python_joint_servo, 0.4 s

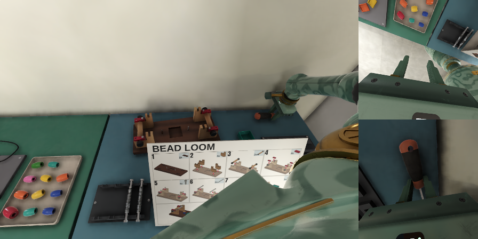R joints 45 78 -83 53 125 -52 -84, 314 -703 16, 12 -6 -99, 89 -44 13, 27. L joints 102 71 -87 126 145 -124 78, 343 311 310, -7 0 -100, -35 -94 2, 48. Torso joints 423. Base. Head -31 50. Camera 106 -40 609, 55 -32 -77, -51 -86 0
right.servo_j([0.782, 1.364, -1.444, 0.924, 2.175, -0.912, -1.458])
right.gripper.move(0.027)
left.servo_j([1.777, 1.241, -1.519, 2.191, 2.529, -2.163, 1.365])
left.gripper.move(0.048)
torso.move(0.423)
base.move(0.000, 0.000, 0.000)
head.move(-0.535, 0.881)

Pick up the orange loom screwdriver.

right.servo_j([0.853, 1.545, -1.424, 1.434, 1.931, -0.942, -1.057])
right.gripper.move(0.000)
head.move(-0.537, 0.879)
